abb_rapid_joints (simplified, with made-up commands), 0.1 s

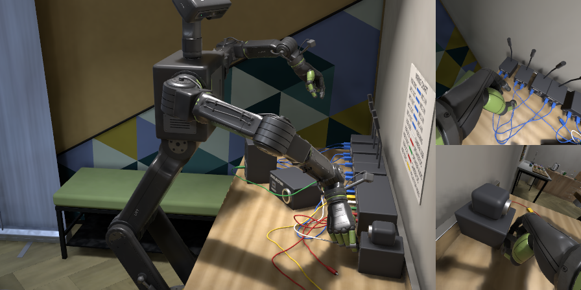R joints 82 26 -122 78 -129 85 -13, 562 -289 29, 36 -11 -93, -3 -99 11, 3, tips 19 36 106, 18 62 107, 7 46 62, -11 43 55, -22 42 51. L joints 88 96 -77 126 -107 70 -81, 417 390 292, 29 -47 -83, -60 -77 23, 13, tips 15 -27 124, 15 -67 125, 7 -43 74, -10 -40 66, -21 -39 60. Torso joints 463. Base. Camera 454 -1557 794, -21 91 -35, 98 22 0
T_ROB_R: MoveAbsJ [81.8,26.2,-122.5,78.2,-128.8,85.0,-13.1], v10, fine, tool0;
T_ROB_R: g_MoveTo 3.2;
T_ROB_R: Set_thumb [19.2,35.8,106.3];
T_ROB_R: Set_index [17.8,62.4,107.5];
T_ROB_R: Set_middle [6.7,45.6,62.2];
T_ROB_R: Set_ring [-10.6,43.2,55.2];
T_ROB_R: Set_little [-22.5,42.5,50.6];
T_ROB_L: MoveAbsJ [88.0,95.8,-77.3,125.9,-107.1,69.9,-81.0], v10, fine, tool0;
T_ROB_L: g_MoveTo 13.2;
T_ROB_L: Set_thumb [15.0,-26.9,124.4];
T_ROB_L: Set_index [14.8,-66.6,125.4];
T_ROB_L: Set_middle [6.6,-43.4,73.9];
T_ROB_L: Set_ring [-10.0,-40.0,65.7];
T_ROB_L: Set_little [-21.5,-39.5,59.5];
Set_torso [462.5];
Set_base [0.0,0.0,0.0];

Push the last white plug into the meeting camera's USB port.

T_ROB_R: MoveAbsJ [81.6,25.9,-121.9,77.8,-128.2,85.8,-12.3], v30, fine, tool0;
T_ROB_R: g_MoveTo 1.3;
T_ROB_R: Set_thumb [19.2,34.2,106.4];
T_ROB_R: Set_index [17.9,62.8,107.5];
T_ROB_R: Set_middle [6.7,45.5,61.8];
T_ROB_R: Set_ring [-10.5,43.7,54.8];
T_ROB_R: Set_little [-22.1,42.4,50.9];
T_ROB_L: g_MoveTo 13.0;
T_ROB_L: Set_thumb [15.1,-26.2,124.2];
T_ROB_L: Set_index [14.4,-66.8,125.4];
T_ROB_L: Set_middle [6.5,-43.6,73.9];
T_ROB_L: Set_little [-21.3,-39.5,59.6];
Set_base [0.2,0.0,0.0];
